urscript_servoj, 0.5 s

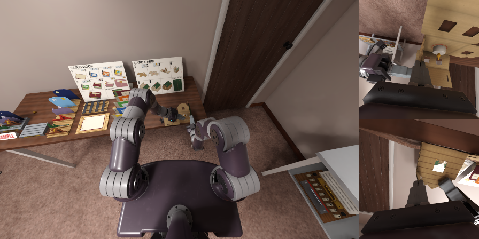R joints -17 51 83 49 10 -93 -22, 509 -90 94, 99 13 0, -12 92 -38, 1. L joints -5 64 19 76 -94 -52 26, 515 -25 77, 10 -80 -59, 99 13 -1, 2. Torso joints 757. Base. Head 0 57. Camera 13 0 839, 54 0 -84, 0 -100 0
servoj([-0.2989, 0.8827, 1.4421, 0.8620, 0.1682, -1.6184, -0.3772]) # right
rq_move(252) # right
servoj([-0.0829, 1.1226, 0.3336, 1.3260, -1.6392, -0.9093, 0.4564]) # left
rq_move(251) # left
set_torso([0.757])
set_base([0.000, 0.000, 0.0000])
set_head([-0.0010, 0.9992])

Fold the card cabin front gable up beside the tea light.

servoj([-0.3169, 0.9044, 1.4276, 0.8526, 0.1831, -1.6170, -0.5079]) # right
rq_move(255) # right
servoj([-0.0813, 1.1368, 0.3264, 1.3145, -1.6540, -0.9247, 0.4697]) # left
rq_move(255) # left
set_base([0.000, 0.000, -0.0002])
set_head([-0.0029, 0.9993])
